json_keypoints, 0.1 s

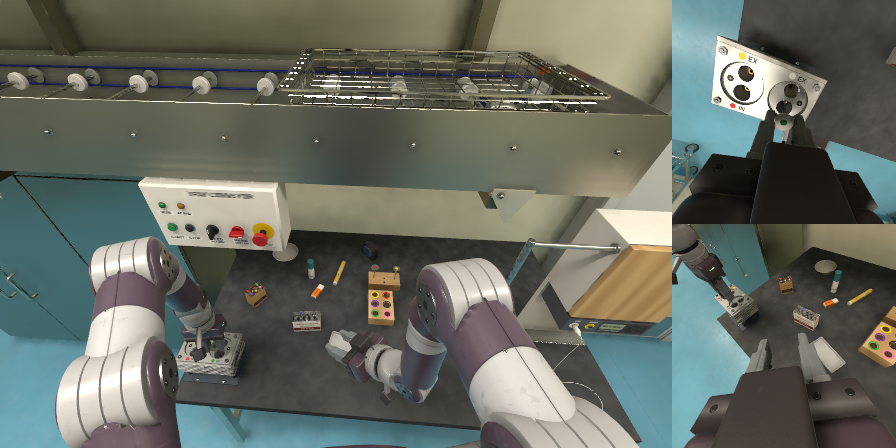R 381 -47 264, 62 57 -54, 67 -74 -1, 40. L 464 294 152, 3 1 -100, 1 -100 -1, 27. Base. Camera 27 -7 957, 75 -7 -66, -9 -100 0
{"right": {"points": [306.5, -114.8, 328.6, 361.5, -24.5, 264.3, 401.5, -69.1, 263.8]}, "left": {"points": [460.8, 292.2, 272.0, 464.5, 270.1, 151.8, 464.1, 317.0, 152.3]}, "base": [0.0, 0.0, 0.000]}

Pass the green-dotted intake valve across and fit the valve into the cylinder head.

{"right": {"points": [306.5, -114.6, 328.6, 361.4, -24.3, 264.4, 401.5, -69.0, 263.9]}, "left": {"points": [460.8, 291.9, 266.0, 464.3, 272.5, 145.9, 464.0, 313.6, 146.2]}, "base": [0.2, 0.2, 0.000]}
